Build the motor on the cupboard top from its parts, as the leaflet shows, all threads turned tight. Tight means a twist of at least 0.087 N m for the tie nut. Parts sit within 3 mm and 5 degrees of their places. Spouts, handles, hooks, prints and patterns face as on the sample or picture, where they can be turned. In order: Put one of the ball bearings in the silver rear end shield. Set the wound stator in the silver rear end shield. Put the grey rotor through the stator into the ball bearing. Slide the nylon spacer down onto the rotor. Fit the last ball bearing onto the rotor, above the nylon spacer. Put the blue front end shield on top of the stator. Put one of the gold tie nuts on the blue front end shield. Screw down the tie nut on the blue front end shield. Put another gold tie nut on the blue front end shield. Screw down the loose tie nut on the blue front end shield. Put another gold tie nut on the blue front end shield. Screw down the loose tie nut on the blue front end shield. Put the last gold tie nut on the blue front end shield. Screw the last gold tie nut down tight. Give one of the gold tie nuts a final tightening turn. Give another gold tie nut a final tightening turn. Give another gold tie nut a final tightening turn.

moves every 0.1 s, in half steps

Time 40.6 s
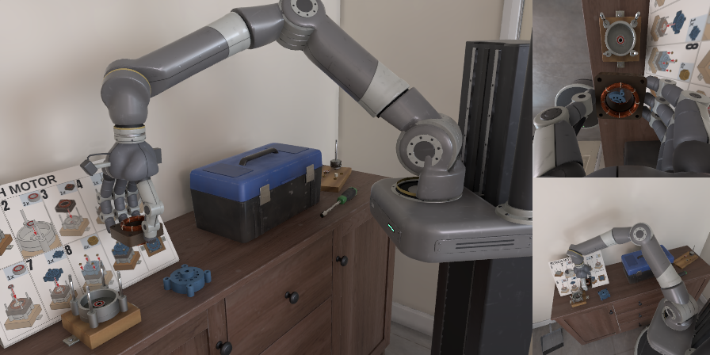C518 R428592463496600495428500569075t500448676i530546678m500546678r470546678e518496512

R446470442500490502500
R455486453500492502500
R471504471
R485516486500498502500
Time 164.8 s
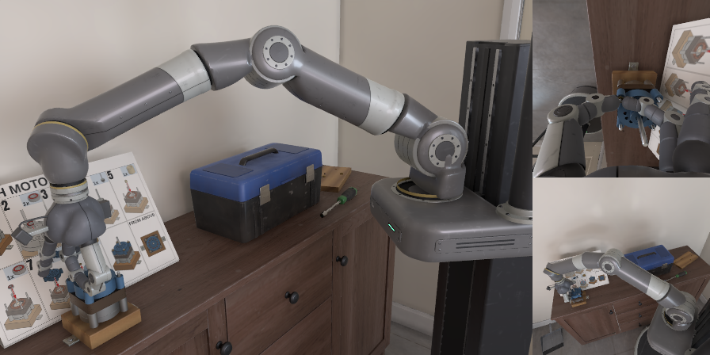C518 R413609434500600499428501570003t500485658i530617663m500512660r470622659e501513471

R500500500502444500500
R500500500500408500500i500503498
R500500498500400500500i500506495r500501499
R500498500500402500500t500506500i500508493m500495500
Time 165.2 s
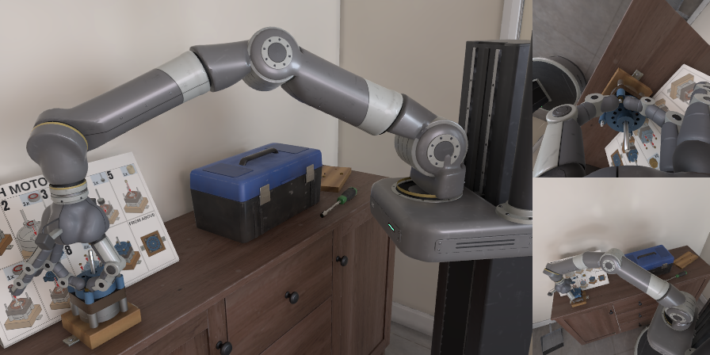C518 R413609434500600500400500508006t500484658i530621661m500513660r470624658e500514473

R500500500500402500500r500501499e488516537
R500500500500434500500t500501499m500495500
R500502502500512500500t500502497m500496497e502498496
R500502500500574500500t500505496i500499501m500492495r500494505e511486469
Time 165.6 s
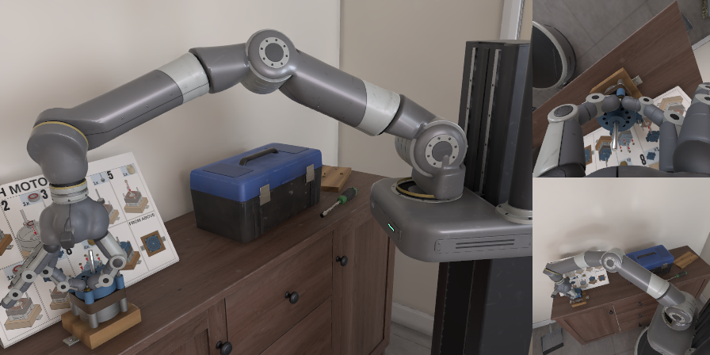C518 R414609434500600500401500488002t500485659i530623659m500511661r470624657e499515476

R500500500500596500500t500508495i500494505m500489493r500493506
R500500500500600500500t500506496i500494505m500490494r500495504
R500500500500598500500t500502499i500499501m500496498r500502499
R500500500500596500500t500499500i500504496m500501500r500505495
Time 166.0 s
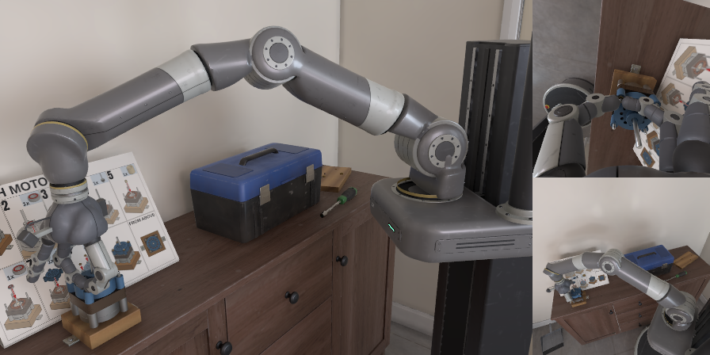C518 R414609434500600500420501560002t500486659i530619662m500511661r470621660e501513471

R500500500500568500500t500498500m500502500
R500500500500528500500
Ri500505496m500502500r500501499
Ri500505496
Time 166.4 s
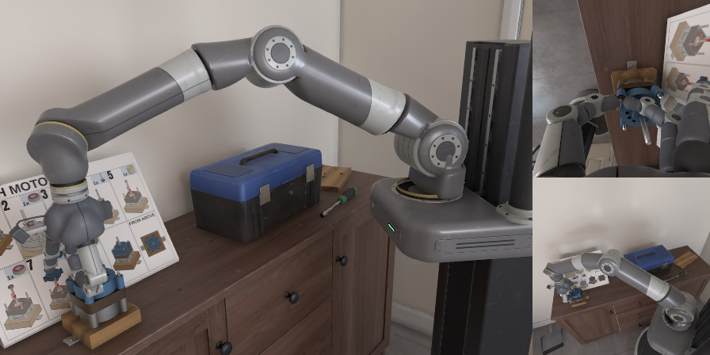C518 R413609434500600499435501576006t500484659i530619662m500513661r470619662e502512469

R500500500500496500500t500500499i500505496
R500500500500468500500i500504496
R500500500500430500500
R500500500500408500500i500503497
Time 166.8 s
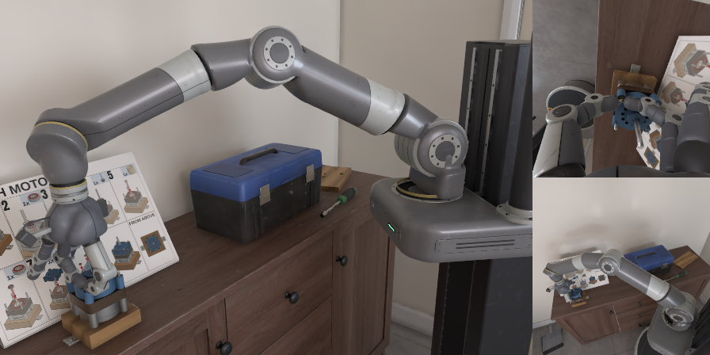C518 R413609434500600499412501548006t500484658i530621661m500514661r470618662e501513470

R500500502500402500500i500505496e494506521
R500500500500402500500t500505500i500504496m500494499r500506494
R502500500500402500500e488514535
R502500498500422500500t500499500m500494500e486518541
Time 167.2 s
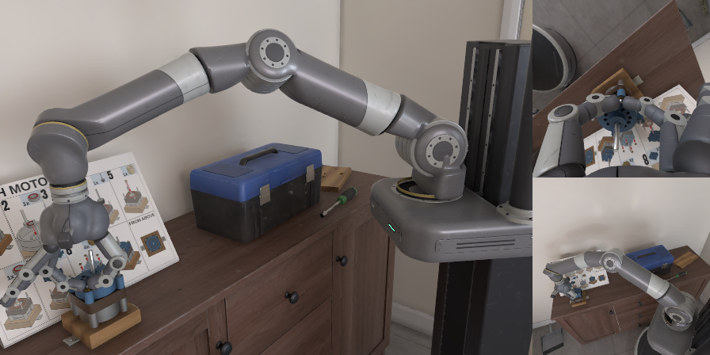C518 R414609434500600500403500476003t500486659i530624657m500512661r470619662e499515476

R500500502500496500500t500501498m500496497r500505495e500502504
R500500502500566500500t500504497i500495504m500492495r500502498e511484467
R502500500500596500500t500503498i500494505m500495496r500500499
R500500500500600500500m500495497
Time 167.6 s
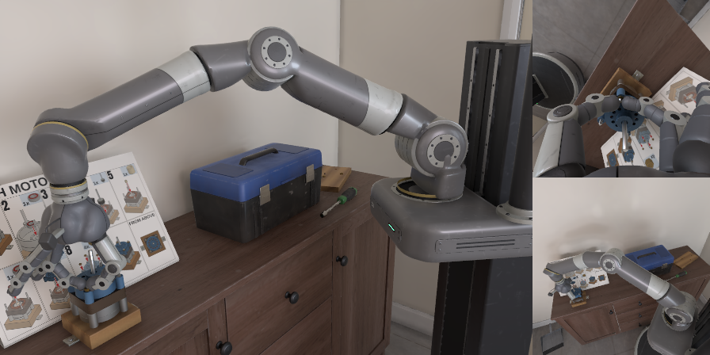C518 R414609434500600500402500522003t500485658i530620661m500511660r470616665e500514473

R500500500500600500500t500501499i500501500m500498499r500502499
R500500500500600500500t500499500i500504496m500500501r500504497
R500500500500554500500t500498500m500502500
R500500498500472500500
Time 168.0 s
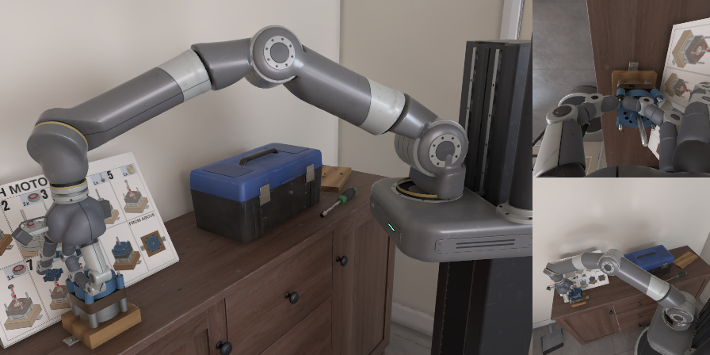C518 R414609434500600499424501565005t500484658i530620661m500512661r470618663e501513470

R500500500500418500500t500499500i500500499
R500500500500402500500t500501500i500501499m500501500r500503497
R500500500500400500500t500506500i500507494m500495500r500506494
R500500500500402500500i500508493e489514531
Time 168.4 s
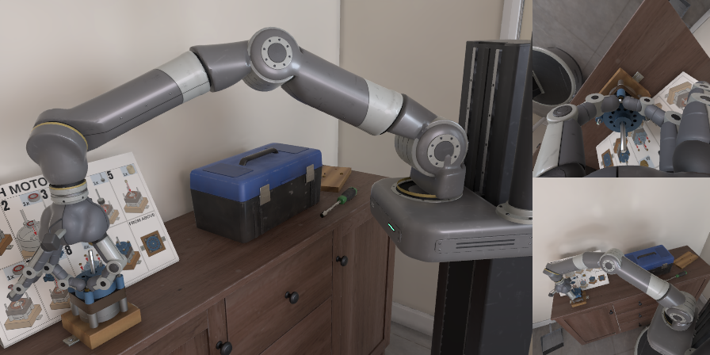C518 R414609434500600500400500496004t500485659i530620661m500512661r470619662e500514473

R500500500500412500500t500502500m500499500e485520547
R500502502500480500500t500502497i500502498m500495496r500505496e496506516
R500502502500556500500t500505496i500498501m500491494r500501499e511486473
R500500500500592500500t500507495i500494505m500488493r500497503
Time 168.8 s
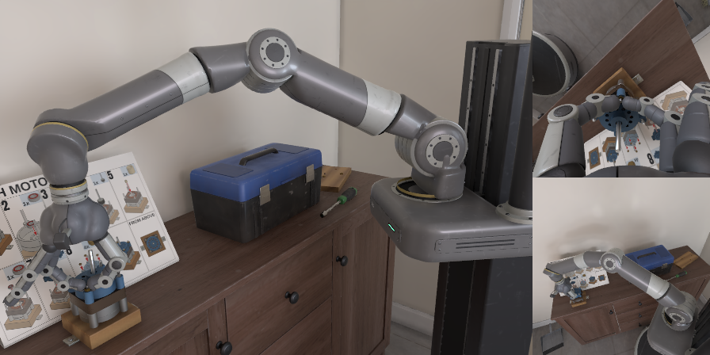C518 R414609434500600500400500499003t500486658i530618663m500511660r470619662e500515475

R500498500500600500500i500493506r500493506
R500500500500598500500t500503498i500500501m500494497r500498501
R500500500500598500500t500499500i500505496m500501500r500504497
R500500500500566500500t500498500m500502500
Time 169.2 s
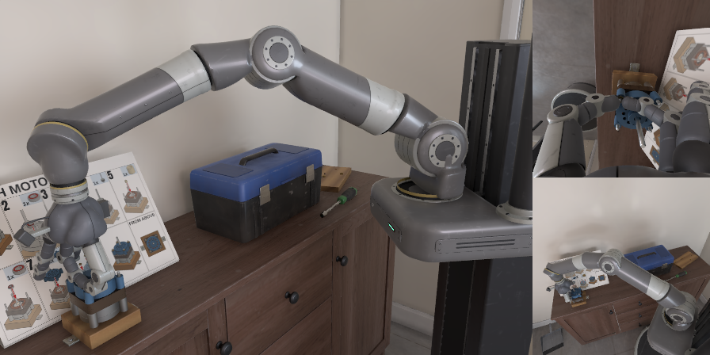C518 R413609434500600499425501567003t500485658i530617664m500512660r470615666e501513471

R500500500500488500500
R500500500500426500500t500499500i500503498r500505496
R500500500500404500500i500504497r500505496
R500500500500400500500t500504500i500505495m500496500r500506495
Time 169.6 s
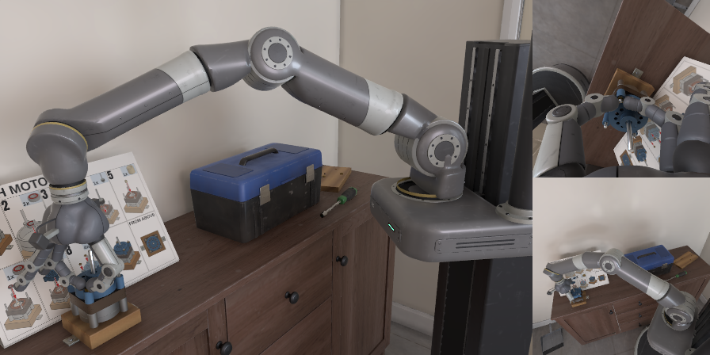C518 R413610434501600500402501519006t500484658i530621661m500513660r470621661e501514472

R502500500500402500500t500506500m500495500e491510529
R502500500500404500500m500495500r500503497e485520547
R500500502500462500500t500502498i500501499m500496497r500501499e494510519
R498502502500544500500t500503496i500495504m500491494r500497503e509490475
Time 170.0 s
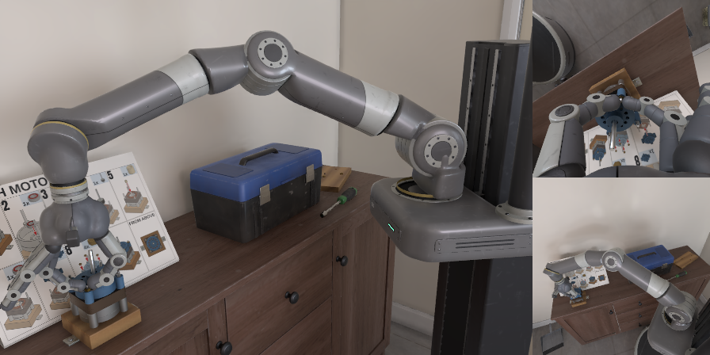C518 R414609434501600500403500477002t500486659i530624657m500512661r470624657e499516478

R500502500500590500500t500506495i500493506m500488492r500493506
R500500500500600500500t500507495i500492506r500493506
R500500500500600500500t500504497i500498502m500493496r500498502
R500500500502598500500t500501500i500504497m500499500r500504497
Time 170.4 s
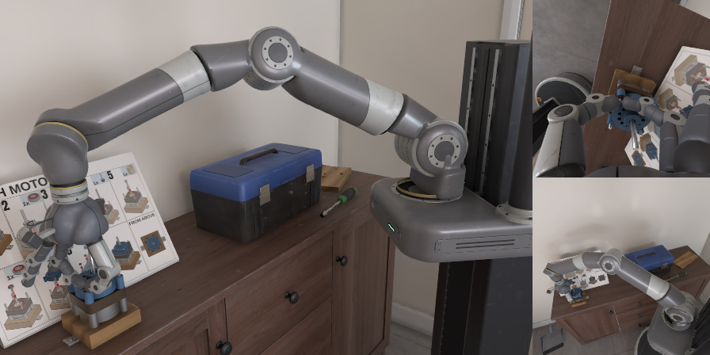C518 R414610434500600500414500551002t500486658i530618663m500511660r470619662e501513472

R500500500500578500500t500499500i500505496m500501500r500505496
R500500500500506500500t500498500m500502500
R500500500500434500500
R500500500500404500500i500501499r500501499
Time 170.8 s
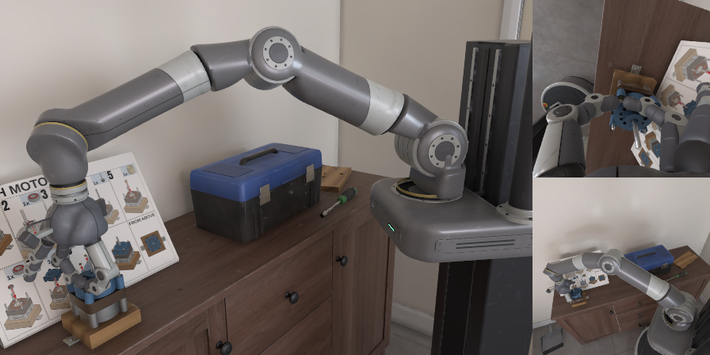C518 R413610434500600500409500541006t500484659i530622659m500513660r470623659e501513471

R500500500500400500500t500503499i500503497m500498500r500502498
R500500500500402500500t500506500i500503498m500495500e491510525
R500500500500402500500m500495500e485518543
R500500502500448500500t500502498m500497498
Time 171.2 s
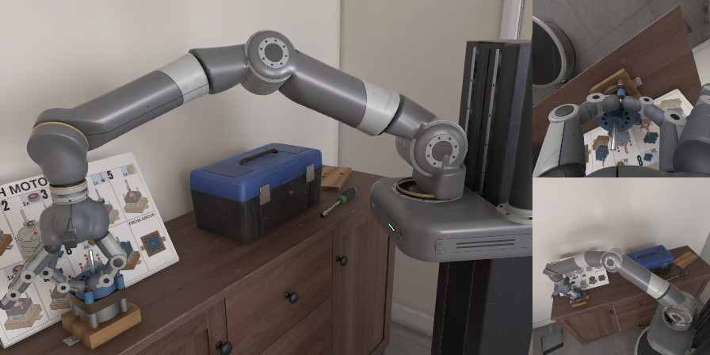C518 R414609434500600500404500471002t500486660i530625656m500512662r470624657e499516477

R500502502500528500500t500503496i500496503m500493495r500495504e506492485
R500502502500584500500t500506494i500493506m500489492r500493506
R500500500500600500500i500493506m500488493r500493506
R500500502500600500500t500505497i500496503m500492495r500496503
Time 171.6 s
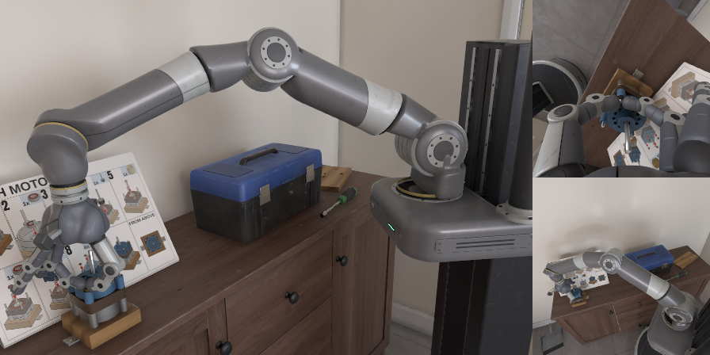C518 R414610434500600499405501530003t500486658i530619662m500511660r470618663e500514474

R500500502500598500500t500501499i500502499m500498499r500502498
R502500500500592500500t500499500i500505496m500501500r500505496
R502500500500560500500t500498500m500502500
hold
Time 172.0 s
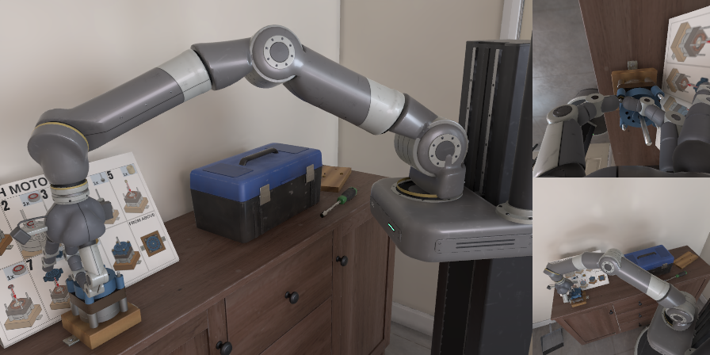C518 R414610434500600499435501576005t500485658i530623659m500513660r470622659e501513470

R500500500t500499500
hold
R500500500500496500500i500501499r500501499
R500498500500460500500
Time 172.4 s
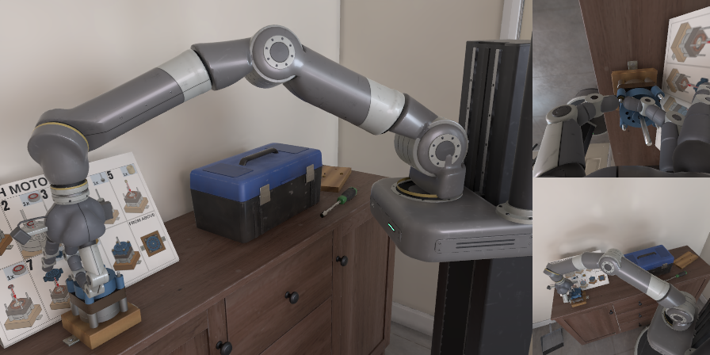C518 R414610434500600499431501572006t500484658i530623659m500513660r470623659e501513470

R498498500500420500500r500502498
R498500500500404500500i500502498
R500500500500402500500t500501500m500499500
R500500500500402500500t500505500m500495500e494508519
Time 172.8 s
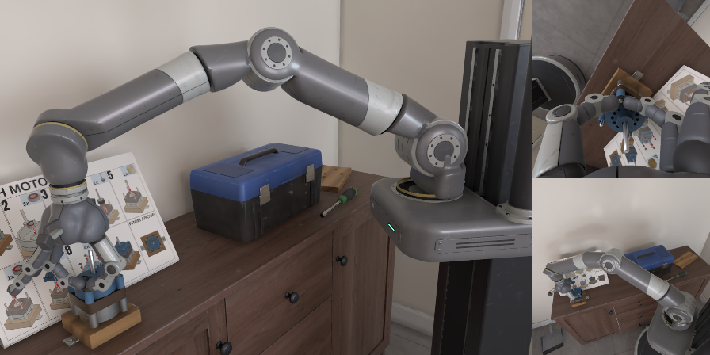C518 R413610434500600500400500507005t500484658i530622660m500513660r470624657e500514473

R502500500500402500500e486518537
R500500500500440500500t500500499m500498500
R498502502500520500500t500502498i500502498m500495497r500499501e503496486
R500502500500580500500t500505496i500498501m500492494r500493506
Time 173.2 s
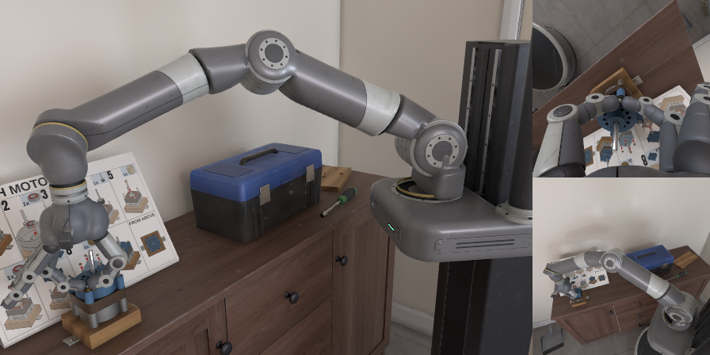C518 R413610434500600500400500490003t500485658i530621660m500511660r470624658e499515476

R500500500500598500500t500507495i500494505m500489493
R500500500500600500500t500506496m500492495r500496504
R500500500500598500500t500502499i500503498m500497499r500502498
R500500500500592500500t500499500i500506495m500501500r500505496
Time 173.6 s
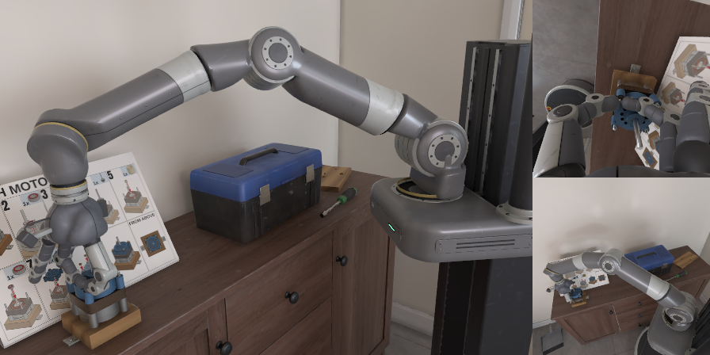C518 R413610434500600499422501562003t500485658i530617664m500511660r470620661e501513472

R500500500500530500500t500498500m500502500
R500500500500450500500
R500500500500410500500t500499500m500502500
R500498500500402500500i500502498m500501500r500500499
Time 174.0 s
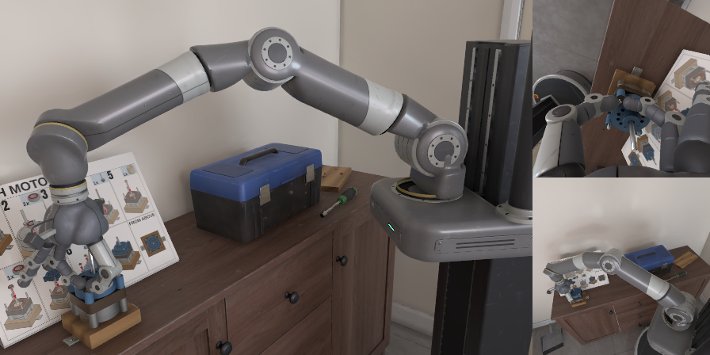C518 R413610434500600499404501529006t500484658i530621660m500513660r470624658e500514472

R500500500500400500500t500506500i500504496m500495500r500501499
R500500500500402500500m500495500e491514533
R500500500500428500500t500500499m500495500e488518539
R500502502500504500500t500502498i500501500m500496497r500502498e500500500
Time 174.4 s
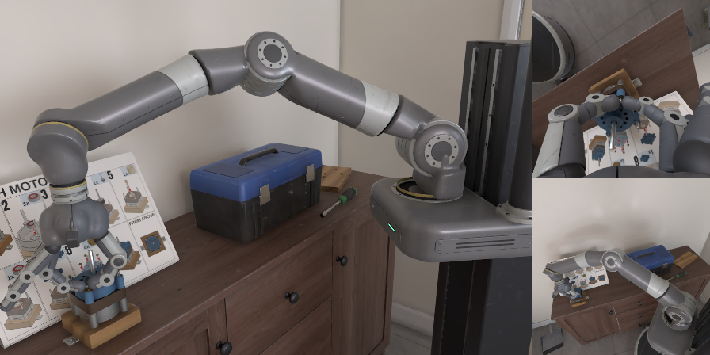C518 R413610434500600499404500473003t500485659i530624657m500511661r470623659e498516478

R500502502500570500500t500505496i500495504m500492494r500499501e512484465
R500500500500596500500t500508495i500493506m500489492r500494505
R500500500500600500500t500506496m500490494r500494505
R500500500500600500500t500503499i500501499m500496498r500499501
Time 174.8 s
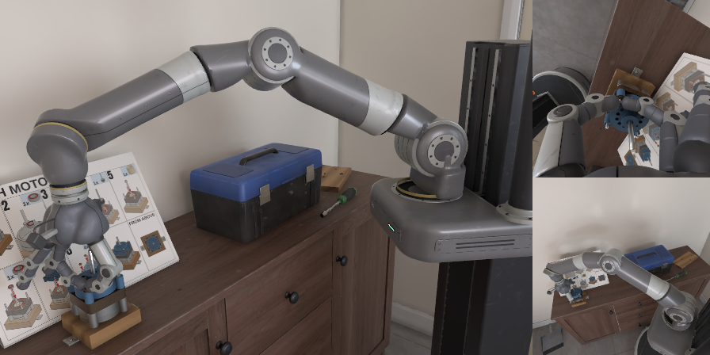C518 R413610434500600499410501543003t500485658i530619662m500511660r470617664e501514472

R500500500502598500500t500499500i500505496m500501500r500504497
R500500500502570500500t500498500m500502500
R500500500500530500500
Ri500501499
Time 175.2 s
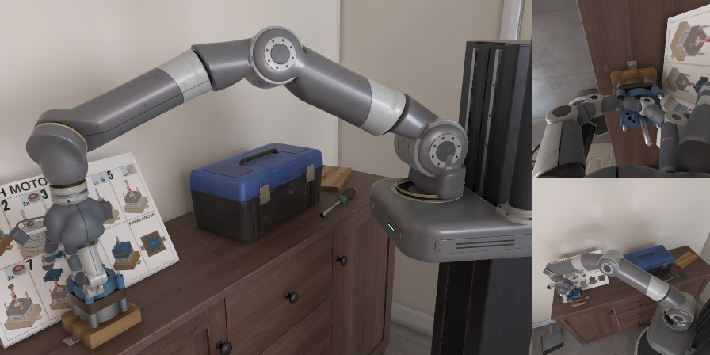C518 R413610434500600500436500576006t500484658i530624658m500513660r470620662e502513469

Rt500501500m500501500r500503497
Rt500501500r500504496
R500500500500476500500r500505496
R500500500500440500500
R500500500500418500500
